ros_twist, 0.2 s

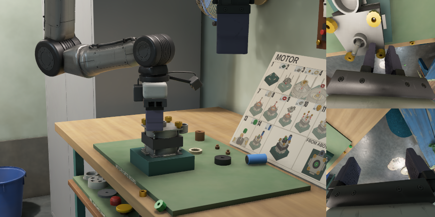R 419 -300 361, 0 0 -100, 0 -100 0, 94. L 259 154 129, 0 0 -100, 17 -99 0, 23. Base. Camera 400 -1014 418, -10 97 -21, 99 10 0

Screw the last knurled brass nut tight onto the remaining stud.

right_twist: {linear: {x: 0.000, y: 0.000, z: 0.000}, angular: {x: 0.00, y: 0.00, z: 0.00}}
right_gripper: {position: 0.094}
left_twist: {linear: {x: 0.000, y: -0.003, z: -0.001}, angular: {x: 0.00, y: 0.00, z: -0.04}}
left_gripper: {position: 0.009}
cmd_vel: {linear: {x: 0.000, y: 0.000}, angular: {z: 0.00}}
